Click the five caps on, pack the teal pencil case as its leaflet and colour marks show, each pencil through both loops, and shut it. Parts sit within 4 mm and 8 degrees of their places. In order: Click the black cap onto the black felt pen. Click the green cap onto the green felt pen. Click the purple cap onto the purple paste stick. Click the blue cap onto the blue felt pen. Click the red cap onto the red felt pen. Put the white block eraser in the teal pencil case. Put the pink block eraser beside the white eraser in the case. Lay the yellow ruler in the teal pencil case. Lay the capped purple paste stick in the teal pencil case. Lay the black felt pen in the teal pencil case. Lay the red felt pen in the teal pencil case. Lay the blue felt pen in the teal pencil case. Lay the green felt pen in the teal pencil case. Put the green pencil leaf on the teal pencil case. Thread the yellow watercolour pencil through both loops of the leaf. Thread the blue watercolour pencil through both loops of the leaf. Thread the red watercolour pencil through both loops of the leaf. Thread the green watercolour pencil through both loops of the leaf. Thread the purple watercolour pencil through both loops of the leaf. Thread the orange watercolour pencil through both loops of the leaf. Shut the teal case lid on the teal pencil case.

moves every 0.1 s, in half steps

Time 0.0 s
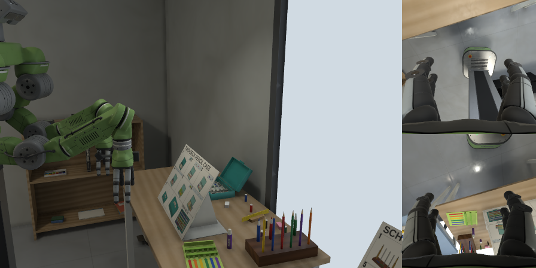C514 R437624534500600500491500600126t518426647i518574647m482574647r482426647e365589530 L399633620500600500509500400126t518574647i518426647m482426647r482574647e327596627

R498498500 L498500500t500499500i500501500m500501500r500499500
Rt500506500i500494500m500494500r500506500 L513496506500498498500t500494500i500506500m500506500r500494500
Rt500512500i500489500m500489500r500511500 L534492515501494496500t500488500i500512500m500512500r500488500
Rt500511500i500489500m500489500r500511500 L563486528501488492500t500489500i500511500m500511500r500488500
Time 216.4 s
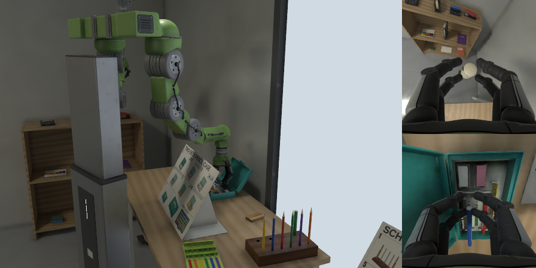C514 R530674679502600495405500469016t519484647i518516647m482511647r482489647e487591620 L384547791490567573590475535025t518521647i518480647m482480647r482520647e395569703

R504504486504498502500
R509508476507498503500m500496499r500504499
R509508471m500494499r500506499
R507504477500500500500
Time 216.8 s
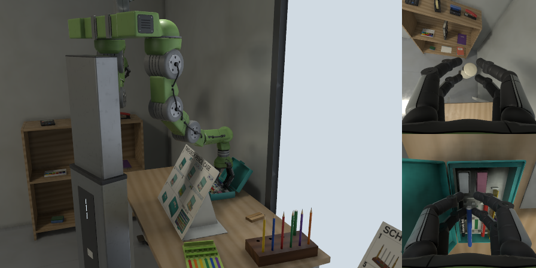C514 R531675675501600498405500468016t519484647i518516647m482512648r482488648e487592616 L384547791490567573590475535025t518521647i518480647m482480647r482520647e395569703

R504502486489500495500m500492498
R499504497481500493500m500491497r500509497
R497508505
R497510505494500499500
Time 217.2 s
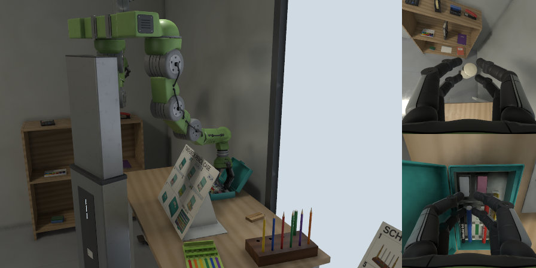C514 R531676674504599489405500468016t519484647i518516647m482512648r482488648e488591620 L384547791490567573590475535025t518521647i518480647m482480647r482520647e395569703

R496508503
R498500504
R498500499
hold
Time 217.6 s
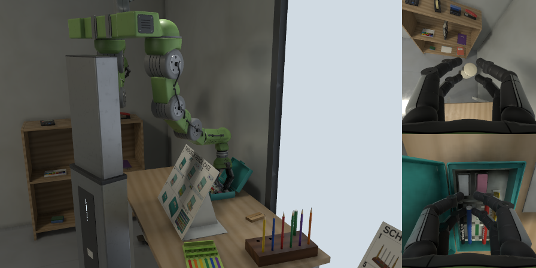C514 R531677675503599488405499468016t519484647i518516647m482512648r482488648e488590622 L384547791490567573590475535025t518521647i518480647m482480647r482520647e395569703

hold
hold
hold
Rm500505500r500498500
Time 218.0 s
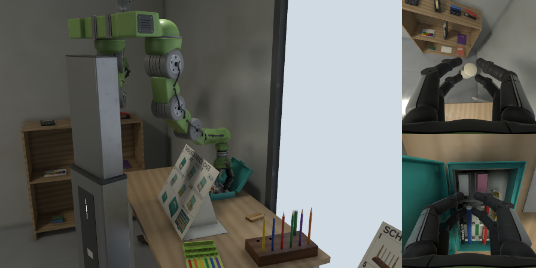C514 R531677675503599488405499468016t519484647i518516647m482512648r482488648e488590622 L384547791490567573590475535025t518521647i518480647m482480647r482520647e395569703

Rm500504500r500496500
Rm500504499r500495500
Rm500503500r500497500
Rm500501499r500499499
hold
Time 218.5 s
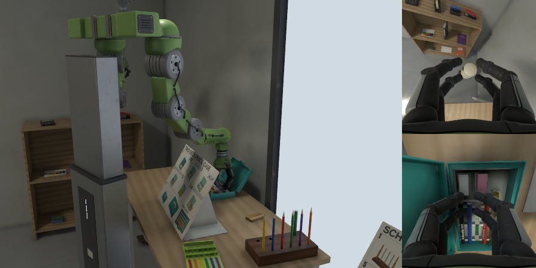C514 R531677675503599488405499468016t519484647i518516647m482516647r482484647e488590622 L384547791490567573590475535025t518521647i518480647m482480647r482520647e395569703

Rr500500499
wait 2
R499474497t500496500i500504500m500504500r500496500
R502450492
R514438467502502501500
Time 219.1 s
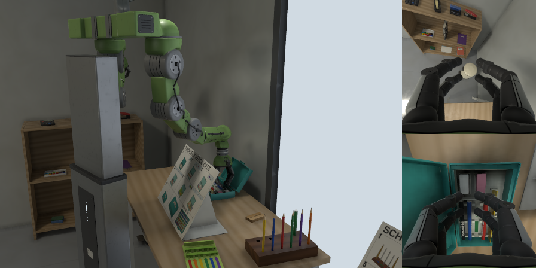C514 R531672675504599489405500468021t519481647i518518647m482518647r482482647e487590620 L384547791490567573590475535025t518521647i518480647m482480647r482520647e395569703

R528440436501506503500
R538442414501508503500
R543446403501510503500
R546456398501510503500
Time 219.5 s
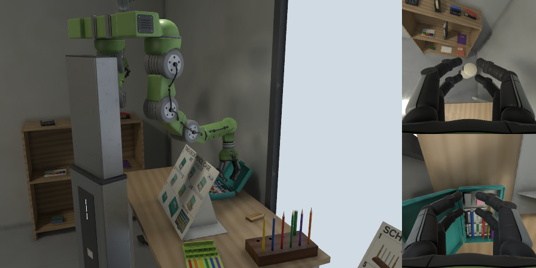C514 R538661660502600490404499473024t519480647i518520647m482520647r482480647e485590610 L384547791490567573590475535025t518521647i518480647m482480647r482520647e395569703

R547462396501510503500
R547468396501510503500
R546472393501510503500
R547474392501510503500
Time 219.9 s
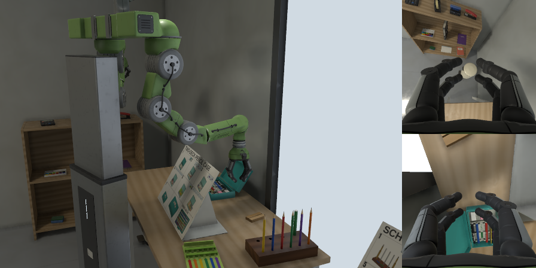C514 R548654640499600493402498479024t519480647i518520647m482520647r482480647e484589601 L384547791490567573590475535025t518521647i518480647m482480647r482520647e395569703

R547476392501510503500
R548478392500510500500
R548478392500510500500
R548478392502510501500
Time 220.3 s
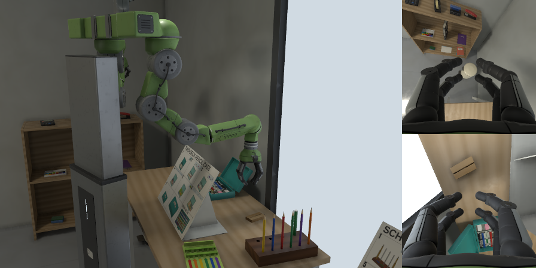C514 R557649618498600494401497486024t519480647i518520647m482520647r482480647e486587596 L384547791490567573590475535025t518521647i518480647m482480647r482520647e395569703

R548476392502510501500
R547476392503510499500
R547476392501510498500
R547476392501510498500
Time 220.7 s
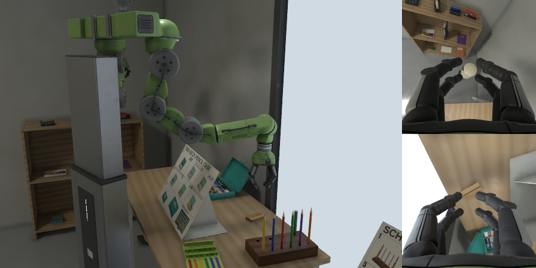C514 R567645597497600497400497493024t519480647i518520647m482520647r482480647e492585592 L384547791490567573590475535025t518521647i518480647m482480647r482520647e395569703

R546476393501510498500
R546478393501510498500
R546482393501510498500
R546488393501510498500
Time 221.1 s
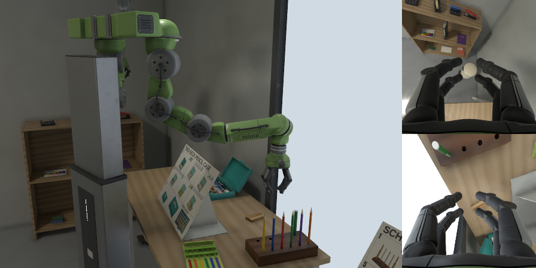C514 R577641576498600499400498500024t519480647i518520647m482520647r482480647e502581586 L384547791490567573590475535025t518521647i518480647m482480647r482520647e395569703

R548494394501510498500
R545502395502510496500
R542506402502510496500
R531506424
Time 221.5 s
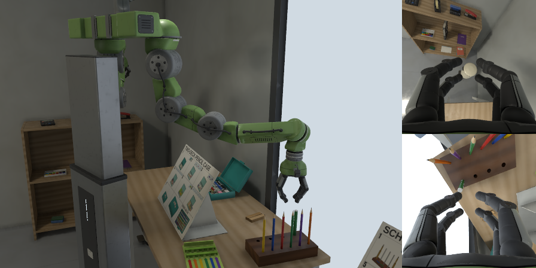C514 R586641555498600501400498507024t519480647i518520647m482520647r482480647e513577576 L384547791490567573590475535025t518521647i518480647m482480647r482520647e395569703

R522504448499504497500
R509502476
R502500492499502497500
hold
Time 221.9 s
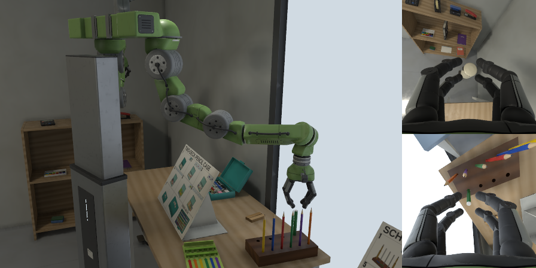C514 R590642548499600501400499509024t519480647i518520647m482520647r482480647e517575572 L384546791490567573590475535025t518521647i518480647m482480647r482520647e395569703

hold
hold
hold
hold
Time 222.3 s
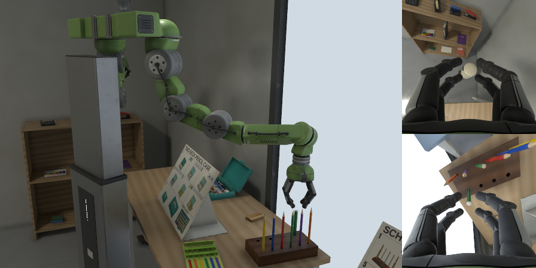C514 R590642548500600501400500509024t519480647i518520647m482520647r482480647e517575572 L384547791490567573590475535025t518521647i518480647m482480647r482520647e395569703

hold
hold
R496498503
hold
hold
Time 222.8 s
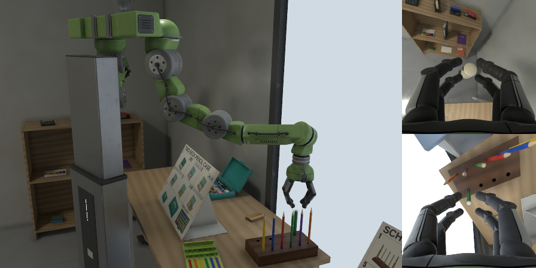C514 R589642548500600501400500509024t519480647i518520647m482520647r482480647e517575573 L384547791490567573590475535025t518521647i518480647m482480647r482520647e395569703

hold
R497524501
R497548501499500502500
R497558501
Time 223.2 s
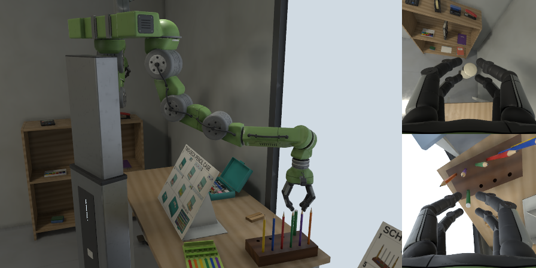C514 R589647548499600501400499509024t519480647i518520647m482520647r482480647e517576573 L384547791490567573590475535025t518521647i518480647m482480647r482520647e395569703

R500546500
R498526499
R498508499
hold
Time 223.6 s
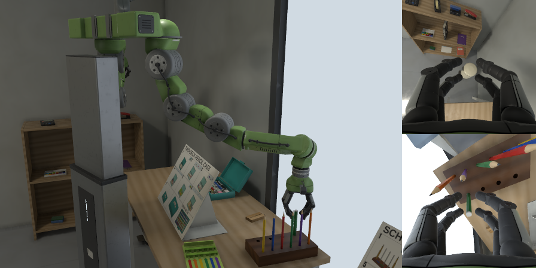C514 R590653548499600501400499509024t519480647i518520647m482520647r482480647e518577572 L384547791490567573590475535025t518521647i518480647m482480647r482520647e395569703

hold
hold
hold
Rt500504500i500496500m500495500r500505500
Rm500496501r500504501
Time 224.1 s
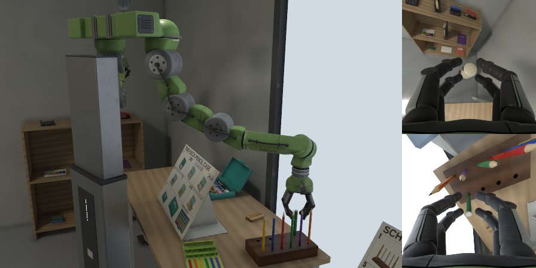C514 R590653548499600500400499509022t519481647i518519647m482519647r482481647e518578572 L384547791490567573590475535025t518521647i518480647m482480647r482520647e395569703

Rm500496501r500504501
Rm500495500r500505500
Rm500494499r500506499
Rm500493499r500507499
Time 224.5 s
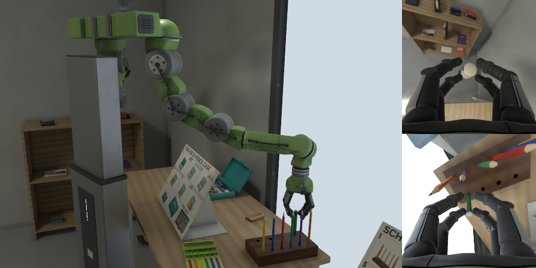C514 R589653548499600500400499509016t519484647i518516647m482513648r482487648e518578572 L384547791490567573590475535025t518521647i518480647m482480647r482520647e395569703

Rm500494499r500506499
Rm500493498r500507498
Rm500492497r500509497
Rm500491497
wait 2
R498472499
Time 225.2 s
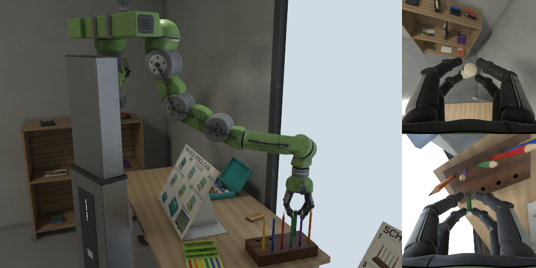C514 R589653548499600501400499509016t519484647i518516647m482512648r482488648e518578572 L384547791490567573590475535025t518521647i518480647m482480647r482520647e395569703

R497446501
R496426505
R488428516503498499500
R472456546505492498500
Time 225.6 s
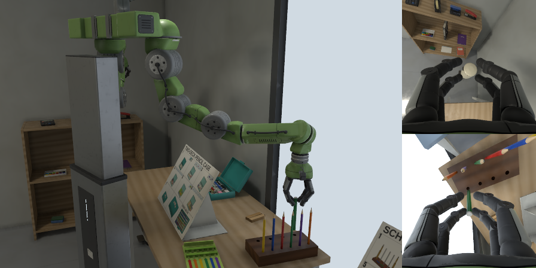C514 R588639551500600501400500508016t519484647i518516647m482512648r482488648e516576573 L384547791490567573590475535025t518521647i518480647m482480647r482520647e395569703

R455492576509486500500
R446512596509484500500
R446512601510486498500
R448510601510490498500
